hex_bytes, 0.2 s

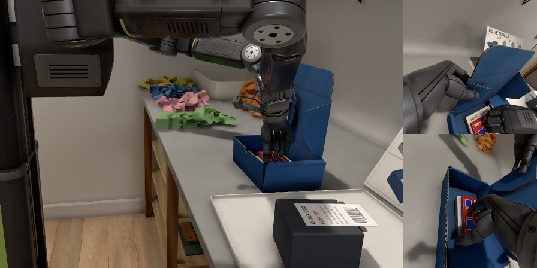R 175 331 947, -3 99 -10, 37 10 92, 64, tips 13 1 104, 18 78 105, 4 78 105, -10 78 102, -23 79 90. L 257 218 1067, 1 53 -85, -99 -12 -8, 7, tips 12 -24 107, 18 -44 104, 3 -43 103, -10 -42 100, -23 -47 92. Base. Camera 390, 1 28 96, 100 -3 0

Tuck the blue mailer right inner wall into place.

8008008008008008001798008008008008008008008008008008008008008008007FD7FE806800800800FFF8117517C08008008008018247EB80280F7FB800800800800800800
